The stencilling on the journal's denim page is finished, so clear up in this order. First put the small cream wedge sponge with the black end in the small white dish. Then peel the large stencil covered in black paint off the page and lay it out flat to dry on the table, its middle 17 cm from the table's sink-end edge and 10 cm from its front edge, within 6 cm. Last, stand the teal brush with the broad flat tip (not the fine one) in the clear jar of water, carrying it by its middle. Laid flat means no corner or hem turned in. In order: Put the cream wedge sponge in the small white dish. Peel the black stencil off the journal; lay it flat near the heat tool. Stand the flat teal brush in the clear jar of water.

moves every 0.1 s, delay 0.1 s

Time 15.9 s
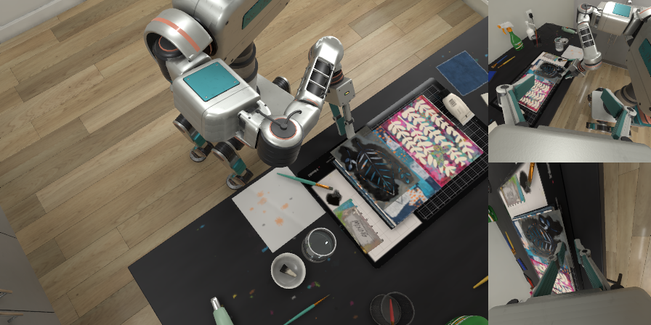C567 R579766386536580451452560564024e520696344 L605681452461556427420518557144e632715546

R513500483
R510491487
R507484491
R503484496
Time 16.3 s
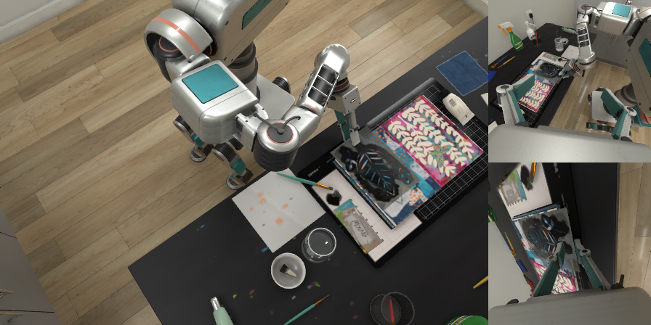C567 R583767381535580452452560564024e517697342 L605681452461556427420518557144e632715546

hold
hold
R500500499500500500476
hold
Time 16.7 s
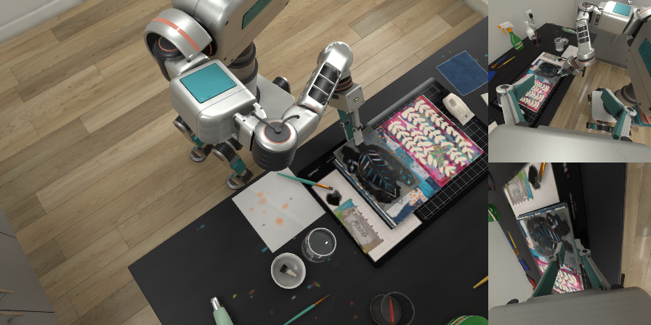C567 R584763380536580452452560564024e517695341 L605681452461556427420518557144e632715546

hold
hold
hold
hold
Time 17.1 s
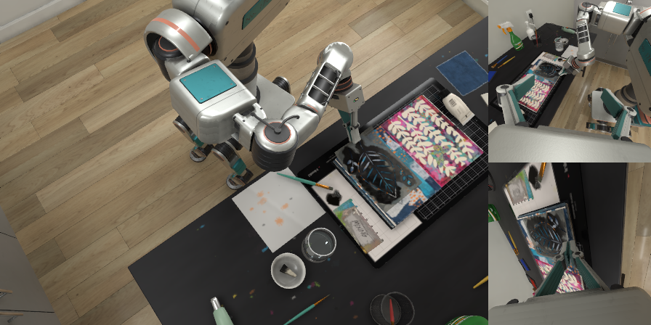C567 R584763380536580452452560564001e516695341 L605681452461556427420518557144e632715546

R501488498500499500500
R502475496500498500500
R504456493500497500500
R505443491500495500500
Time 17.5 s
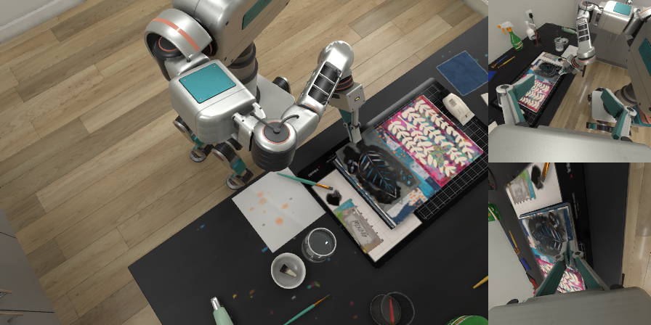C567 R584760379536580452451560563001e516693340 L605681452461556427420518557144e632715546

R506435489500495500500
R506432488500494500500
R505431489500494500500
R505431488500494500500
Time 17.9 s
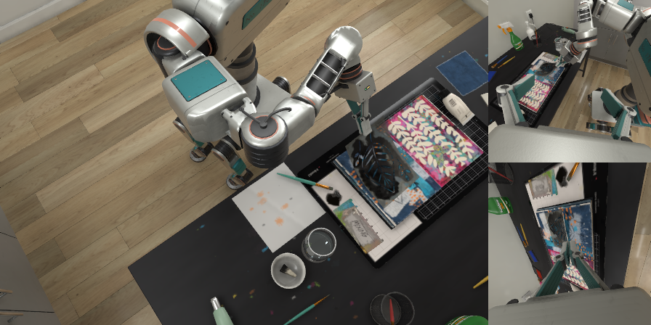C567 R586740376539580454448560561001e510682338 L605681452461556427420518557144e632715546

R502431487500494500500
R498433485500493500500
R487439481500490500500
R475448477500487500500
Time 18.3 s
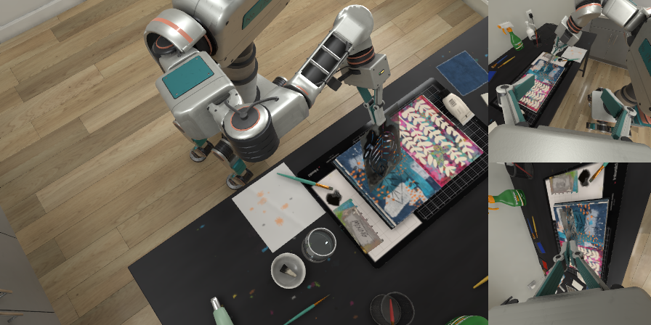C567 R586717372542580458443560557001e502671337 L605681452461556427420518557144e632715546

R460462473500483500500
R449476471500481500500
R442487470499479499500
R439495470499480500500e415526472
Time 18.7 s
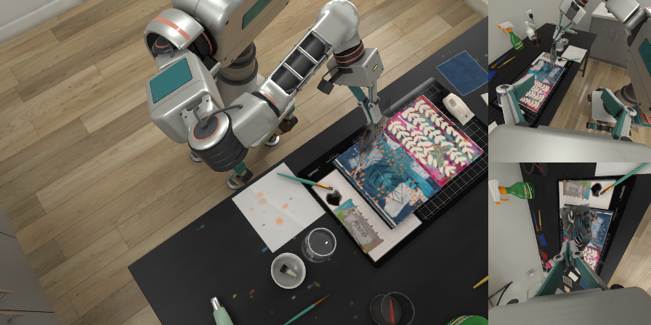C567 R575702363549580466434560546001e484669329 L605681452460556427420518557144e632715546

R438498470500480500500e411528480
R438500470500480501500
R439501469500480501500
R439502467500480501500
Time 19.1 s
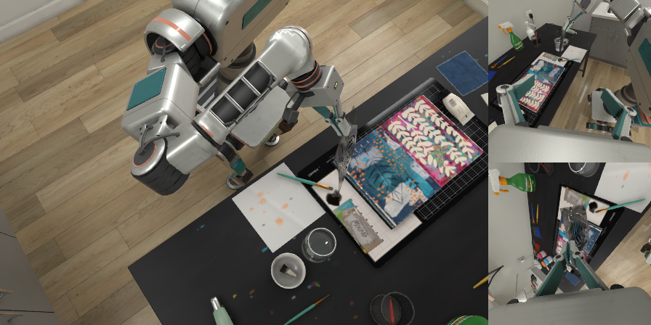C567 R555700353556580478426560529001e454678321 L605681452460556427420518557144e632715546

R440503465500480501500
R441504464500480501500
R442505463500480500500
R443506462500480500500
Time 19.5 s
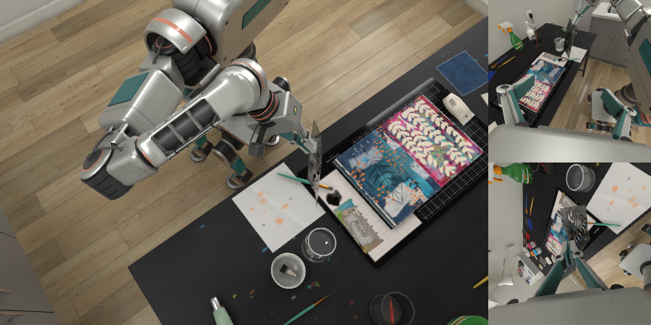C567 R534701342559580492421560510001e426690324 L605681452460556427420518557144e632715546

R443507461500480500500
R444508460500480501500
R446510458500480501500
R447511457499480501500
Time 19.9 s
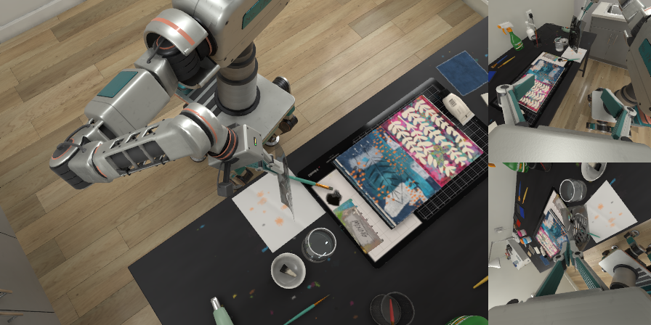C567 R515703329560580506421560492001e406698332 L605681452461556427420518557144e632715546

R448512456499480500500
R448512456499480500500
R449513455499480501500
R449514454499480501500
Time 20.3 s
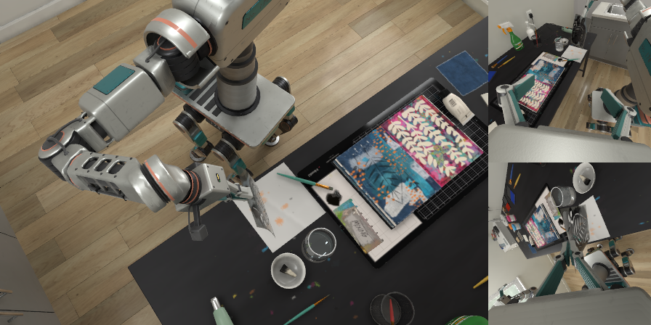C567 R497707314557579520425561474001e398700338 L605681452461556427420518557144e632715546

R450517455499480501500
R450521457500480501500
R452528460500486501500
R454535463
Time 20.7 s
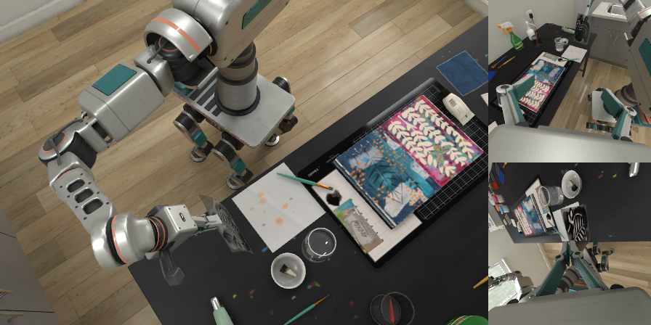C567 R480712299552579532433561458001e400700337 L605681452461556427420518557144e632715546

R457542466
R457546468e496504502
R459548469e498505500
R460549470e501504498
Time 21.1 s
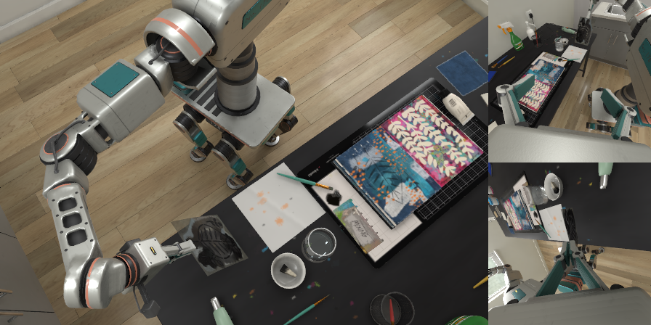C567 R464725287549579536436561454001e400700337 L605681452461556427420518557144e632715546

R462550472e504503496
R465553475e507503495
R470556479e508504494
R476556482e510506493
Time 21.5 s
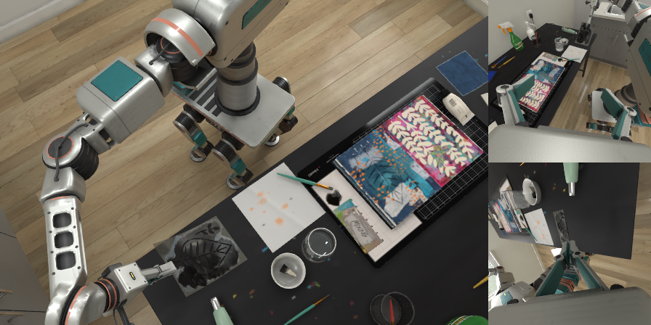C567 R451742278549579536436561454001e401701336 L605681452461556427420518557144e632715546

R480553485
R483549488
R488540491
R491531493499500501513
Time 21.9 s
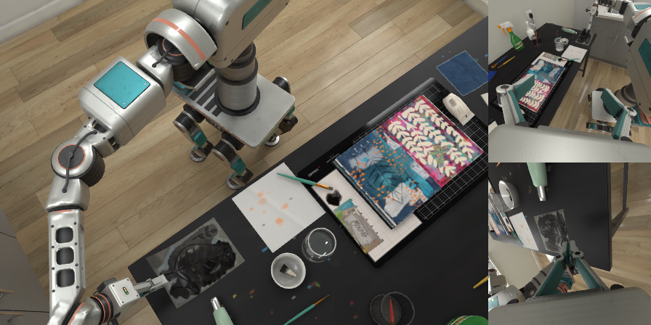C567 R444760272549579536436561454001e405704333 L605681452461556427420518557144e632715546

R495519496
hold
hold
hold
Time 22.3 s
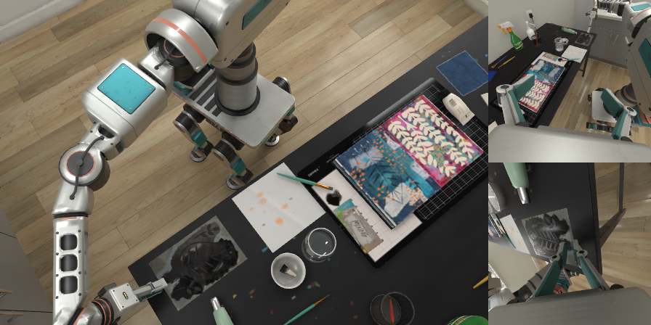C567 R441768271549580536435560453014e408705331 L605681452461556427420518557144e632715546

hold
R492497493
R485492489499499500503
R486476489496498498503
